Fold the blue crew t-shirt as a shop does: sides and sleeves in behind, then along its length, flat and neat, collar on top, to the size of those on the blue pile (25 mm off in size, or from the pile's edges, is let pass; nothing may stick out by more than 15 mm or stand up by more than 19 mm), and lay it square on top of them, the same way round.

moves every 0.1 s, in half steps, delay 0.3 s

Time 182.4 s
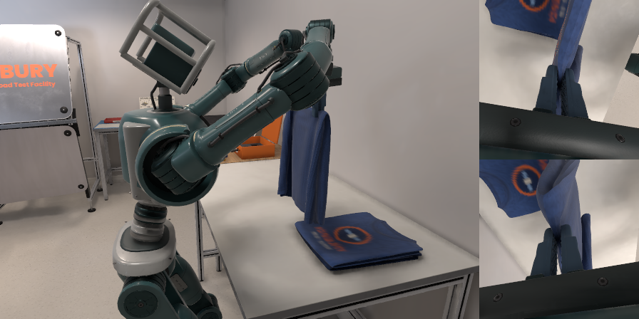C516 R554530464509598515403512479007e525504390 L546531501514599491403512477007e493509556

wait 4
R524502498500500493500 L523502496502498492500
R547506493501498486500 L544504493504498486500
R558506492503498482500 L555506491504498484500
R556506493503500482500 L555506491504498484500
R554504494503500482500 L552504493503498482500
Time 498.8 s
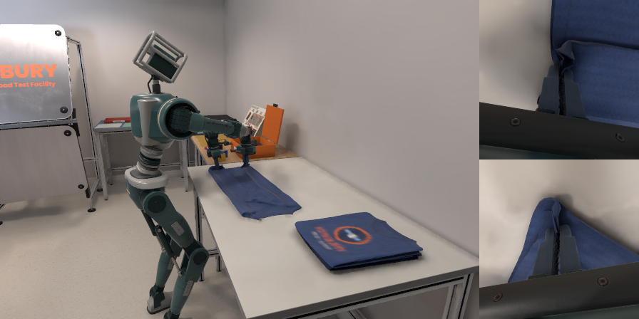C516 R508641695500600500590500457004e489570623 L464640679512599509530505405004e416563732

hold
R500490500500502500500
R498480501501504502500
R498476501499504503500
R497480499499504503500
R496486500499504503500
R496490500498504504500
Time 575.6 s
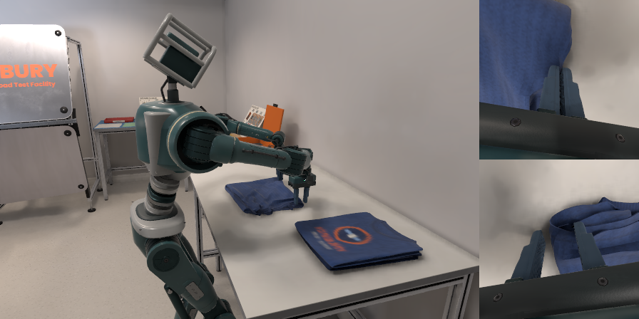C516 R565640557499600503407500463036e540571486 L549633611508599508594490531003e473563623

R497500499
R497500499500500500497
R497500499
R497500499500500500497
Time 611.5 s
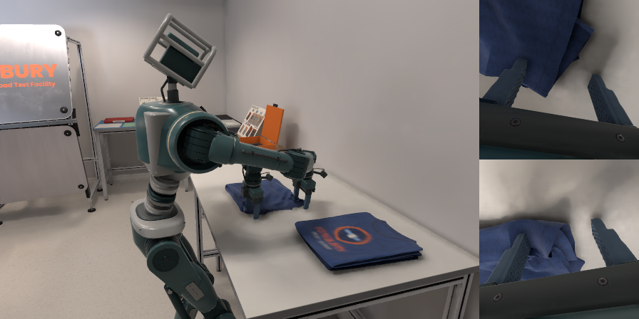C516 R565641557495599512535513407075e542572481 L510641536499599513536512408075e485581599

R500500500502500499500 L500500500501500502500
hold
hold
hold
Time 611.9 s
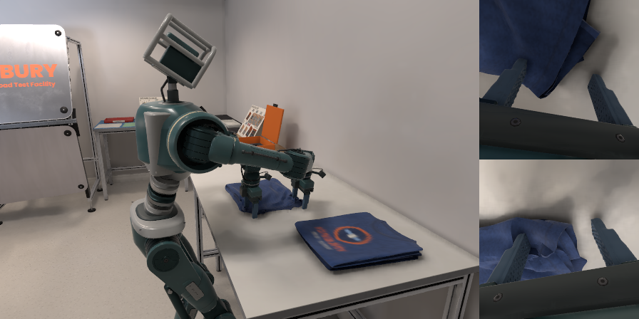C516 R564641558495599512535513407075e542572481 L508641538498599513536513408075e484581601

L500492500
L500484500
L500480500
L498484501
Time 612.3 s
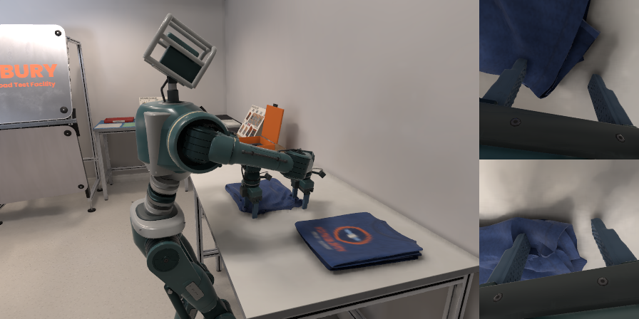C516 R564641558496599512535513407075e542572481 L508641538498599513536513408075e484581601

L499488503
L501492502
L499494503
L498496504
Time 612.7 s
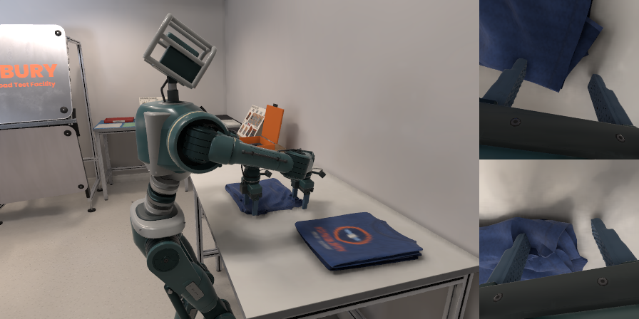C516 R564641558496599512535513407075e542572481 L508638538498599513536513408075e485579601

L497498506
L498500508
L499500505
hold
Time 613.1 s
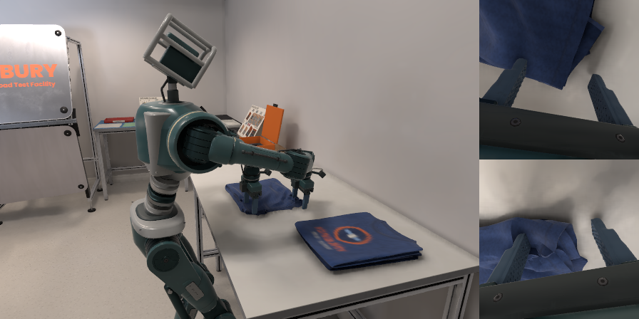C516 R564641558496599512535513407075e542572481 L508636538498599513536513408075e485579602

hold
L500506500
R500502500 L498510501
L498514501
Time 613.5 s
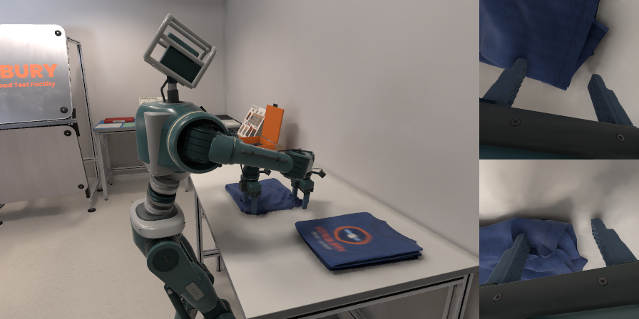C516 R564641558496599512535513407075e542572481 L508636539498599513536513408075e484579603

R500504500 L500516500
L500518500
R500504500 L498518501
R500502500501500502500 L498514501
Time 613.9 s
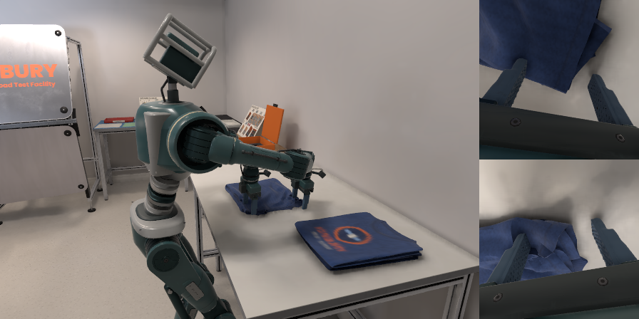C516 R564641558496599512535513407075e542573481 L508639539498599513536513408075e484580603

R500502500 L500512500498500501500
R500502500
hold
hold
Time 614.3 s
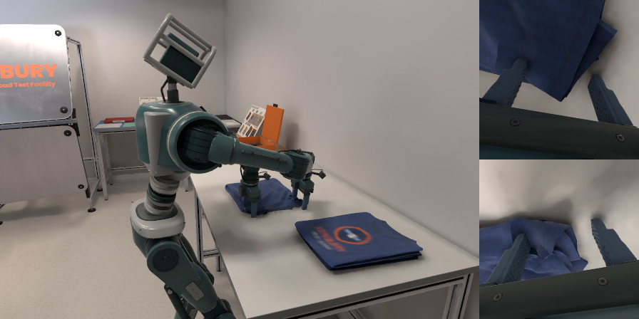C516 R564642558495599513535514407075e541573481 L507642539498599513536513408075e483581603

hold
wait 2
R500500500500500500497 L500504500503500501497
hold
R500500500503500501497 L500504500503500501497
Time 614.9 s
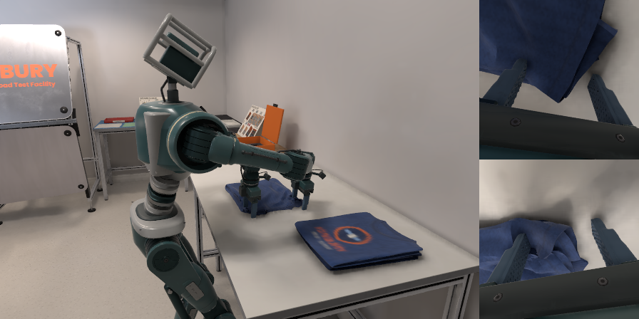C516 R564642558495599513535514407075e541573481 L507642539497599512536512407075e483581603

hold
R502500499503500501497 L499504503503500501497
R500500500
R500502500503500501497 L499504503504500502497
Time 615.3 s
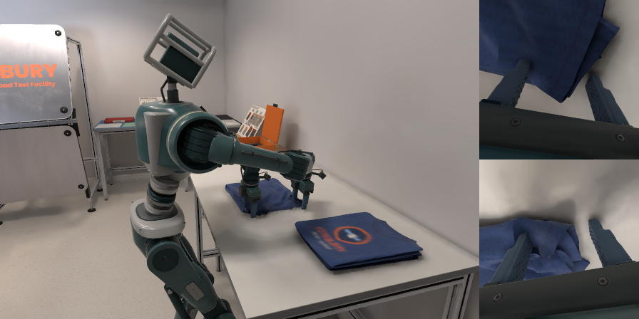C516 R563642558495599514535515408069e541573480 L507642539497599513536513408069e483581602

L499504503505500501500
R500500500503500501497 L499504503505500501497
hold
R500500500501500502497 L499506503504500502497
